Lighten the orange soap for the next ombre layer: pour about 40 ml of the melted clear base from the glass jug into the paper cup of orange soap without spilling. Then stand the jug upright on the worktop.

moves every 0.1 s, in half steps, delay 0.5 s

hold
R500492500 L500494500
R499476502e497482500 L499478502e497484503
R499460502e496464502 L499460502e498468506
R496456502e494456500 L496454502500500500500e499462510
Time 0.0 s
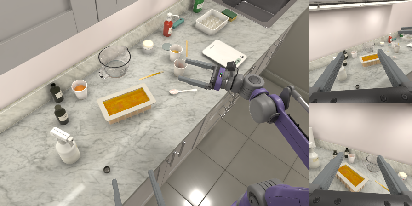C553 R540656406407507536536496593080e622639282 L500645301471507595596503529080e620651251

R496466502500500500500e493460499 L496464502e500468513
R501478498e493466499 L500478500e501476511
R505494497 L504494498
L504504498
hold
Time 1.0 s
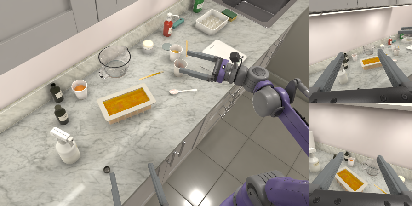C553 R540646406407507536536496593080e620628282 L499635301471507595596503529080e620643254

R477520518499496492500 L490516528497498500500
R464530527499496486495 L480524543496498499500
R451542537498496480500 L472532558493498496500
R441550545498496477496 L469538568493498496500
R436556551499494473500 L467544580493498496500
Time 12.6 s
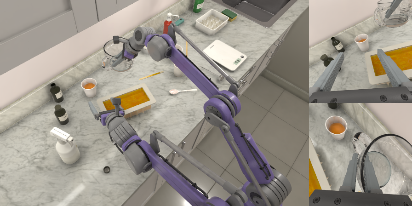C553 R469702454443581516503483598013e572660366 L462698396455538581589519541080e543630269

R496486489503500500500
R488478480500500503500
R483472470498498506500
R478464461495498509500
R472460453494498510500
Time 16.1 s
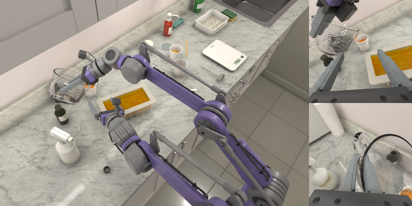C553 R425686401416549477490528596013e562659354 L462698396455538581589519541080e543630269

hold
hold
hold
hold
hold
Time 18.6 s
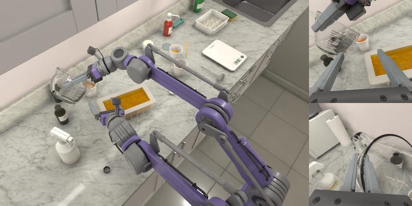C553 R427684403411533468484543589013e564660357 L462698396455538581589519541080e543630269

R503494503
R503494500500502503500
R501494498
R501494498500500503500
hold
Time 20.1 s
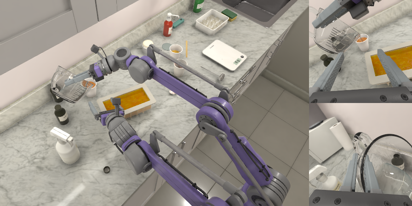C553 R428682405410526467483548586013e564660358 L462698396455538581589519541080e543630269

R496504489512498495500
R493508486518498491500
R493508486521500491500
R495504488521500491500
R496502489518500491500
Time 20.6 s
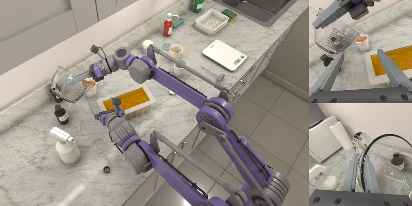C553 R428683405410528467483547587013e564660358 L462698396455538581589519541080e543630269

R496500492516500493500
R498498493514500496500
R498496496510500498500
hold
hold
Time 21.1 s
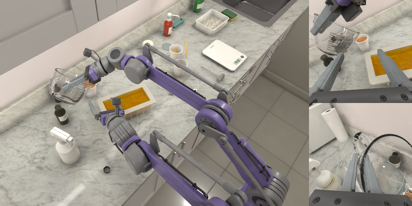C553 R426685401414542472487534593013e563659356 L462698396455538581589519541080e543630269

R503496500
R503496500504500501500
hold
hold
hold
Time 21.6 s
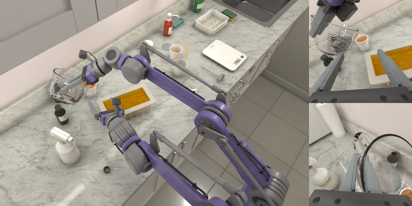C553 R425686400415548476488528595013e562659354 L462698396455538581589519541080e543630269

hold
hold
hold
hold
hold
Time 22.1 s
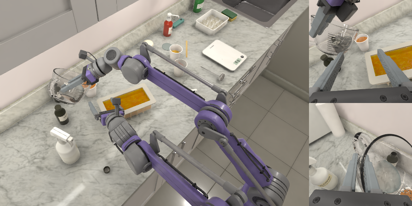C553 R425686400416548476488527596013e562659354 L462698396455538581589519541080e543630269

hold
R509492505504500498500
R517488511507500498500
R528482523511500496500
R538480532515502494500
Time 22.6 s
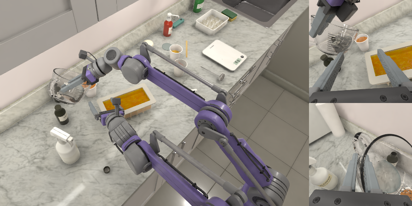C553 R425686400416548476488527596013e562659354 L462698396455538581589519541080e543630269

R549480544521502491500
R557480553523502488500
R562488563524502487500
R561498567526502485500
R559508570527502486500
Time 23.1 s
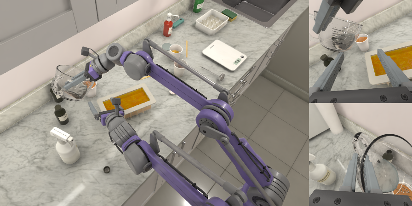C553 R430684404418552479489523597013e563658355 L462698396455538581589519541080e543630269

R556518570527502486500
R553530571526502485500
R547538568524502487500
R544544569524502487500
R542548564524502487500
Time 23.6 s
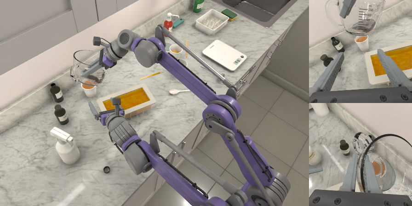C553 R445683421426567493494503600013e568655356 L462698396455538581589519541080e543630269

R538550561523502488500
R532552555519500490500
R525554547518500491500
R519556540514502493500
R509552526509502495500
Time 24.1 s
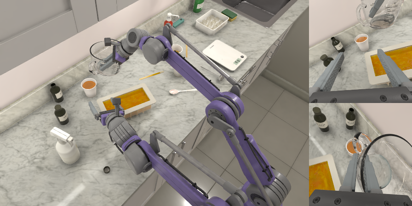C553 R459694440436576510495483598013e571655360 L462698396455538581589519541080e543630269

R504548517507500498500
R501540508
R502530504506500500500
R502520501
R502510501
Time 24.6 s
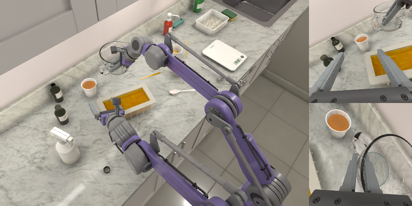C553 R466711454442579520494471596013e572658363 L462698396455538581589519541080e543630269

R503502500
hold
R501498498
hold
hold
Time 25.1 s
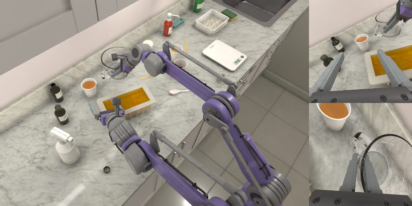C553 R465721456443579521493470595013e571661365 L462698396455538581589519541080e543630269

R499504502501500498527
hold
hold
hold
R500500500
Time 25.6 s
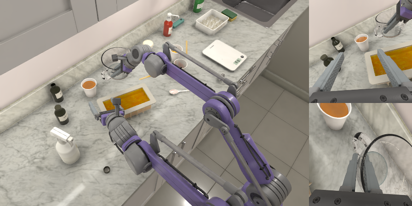C553 R466722456443579522493469595013e571660365 L462698396455538581589519541080e543630269

R500498500500500500500
R503494497
R508490496
R515478494
R525464492
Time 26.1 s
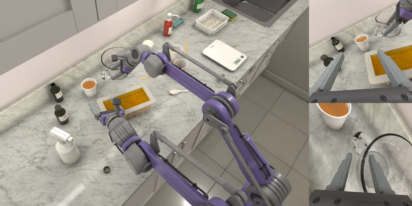C553 R466722456443579522493469595040e570661365 L462698396455538581589519541080e543630269

R534452487
R541444485
R541442485
R536448486
R527460489
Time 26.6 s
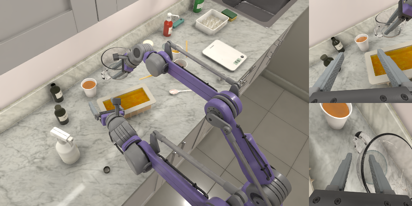C553 R468719455443579522493469595040e572658364 L462698396455538581589519541080e543630269

R519474493
R511486496
hold
R500498500
hold
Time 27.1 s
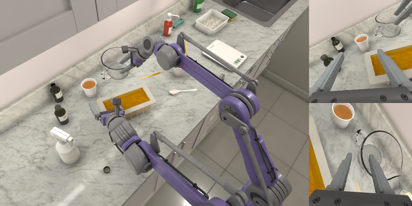C553 R478704451443579522493469595040e579647358 L462698396455538581589519541080e543630269

hold
hold
hold
R499502502
hold
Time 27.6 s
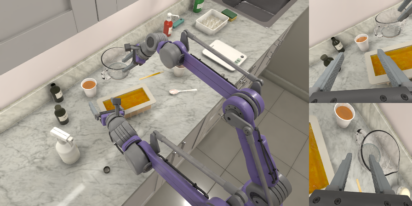C553 R481701450443579522493469595040e582644356 L462698396455538581589519541080e543630269

hold
hold
hold
hold
hold
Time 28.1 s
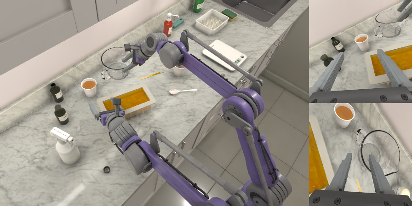C553 R480702450443579522493469595040e581644356 L462698396455538581589519541080e543630269

hold
hold
hold
hold
hold
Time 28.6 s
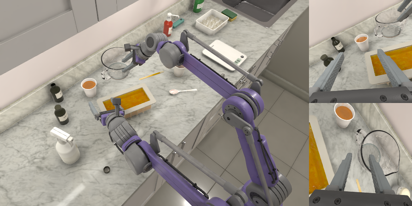C553 R480702450443579522493469595040e581644356 L462698396455538581589519541080e543630269

hold
hold
hold
hold
hold
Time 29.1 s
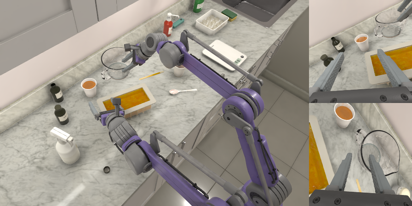C553 R480702450443579522493469595040e581644356 L462698396455538581589519541080e543630269

hold
hold
hold
hold
hold
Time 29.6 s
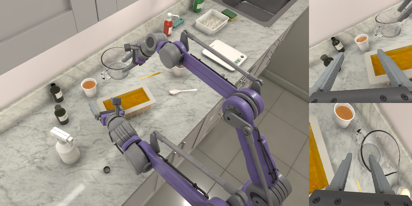C553 R480702450443579522493469595040e581644356 L462698396455538581589519541080e543630269

done
